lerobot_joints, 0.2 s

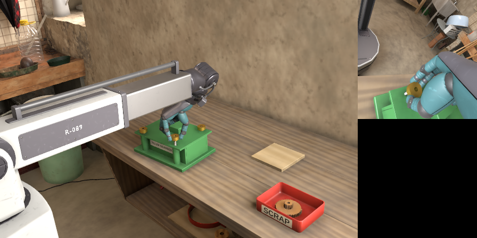R joints 8 87 226 28 -112 -130, 670 -13 120, 0 1 -100, -60 80 0, 21, tips 15 28 122, 24 63 123, 6 64 123, -8 29 64, -17 31 56. Torso joints 659. Base. Camera -258 -791 743, 70 57 -42, 60 -79 -7
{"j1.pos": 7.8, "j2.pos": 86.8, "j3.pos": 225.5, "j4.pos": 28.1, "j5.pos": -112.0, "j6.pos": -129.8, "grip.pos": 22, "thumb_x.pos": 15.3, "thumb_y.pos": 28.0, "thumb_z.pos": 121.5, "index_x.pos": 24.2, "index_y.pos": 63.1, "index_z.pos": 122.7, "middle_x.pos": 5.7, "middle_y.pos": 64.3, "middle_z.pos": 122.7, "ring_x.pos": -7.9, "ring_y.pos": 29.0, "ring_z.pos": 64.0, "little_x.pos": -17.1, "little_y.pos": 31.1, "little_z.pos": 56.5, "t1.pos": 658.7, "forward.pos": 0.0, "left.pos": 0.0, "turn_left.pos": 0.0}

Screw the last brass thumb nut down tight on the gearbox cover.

{"j1.pos": 7.7, "j2.pos": 86.5, "j3.pos": 225.2, "j4.pos": 28.0, "j5.pos": -111.7, "j6.pos": -129.9, "grip.pos": 6, "thumb_x.pos": 17.5, "thumb_y.pos": 50.0, "thumb_z.pos": 113.4, "index_x.pos": 22.3, "index_y.pos": 52.0, "index_z.pos": 119.7, "middle_x.pos": 5.4, "middle_y.pos": 52.5, "middle_z.pos": 117.8, "ring_x.pos": -8.2, "ring_y.pos": 29.3, "ring_z.pos": 62.4, "little_x.pos": -16.4, "little_y.pos": 30.7, "little_z.pos": 57.8, "t1.pos": 658.7, "forward.pos": 0.0, "left.pos": 0.0, "turn_left.pos": 0.0}
